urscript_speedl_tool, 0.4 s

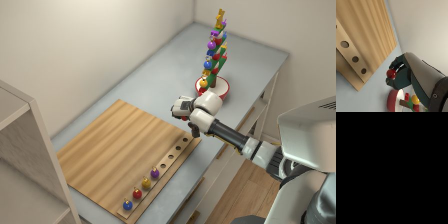R 62 959 943, 17 87 47, -94 -1 35, 28, tips 15 26 124, 21 69 125, 4 69 125, -12 64 122, -28 66 109. Base. Camera 1074, 0 70 71, 100 0 0

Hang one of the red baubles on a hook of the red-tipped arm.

speedl(in_tool([-0.153, -0.040, 0.095, -0.08, 0.01, -0.15]), a=5)
rq_move(220)
set_thumb([0.000, 0.002, 0.001])
set_index([0.000, 0.000, 0.000])
set_middle([0.000, 0.000, 0.000])
set_ring([0.000, 0.000, 0.000])
set_little([0.000, 0.000, 0.000])
set_base([0.000, 0.000, 0.000])
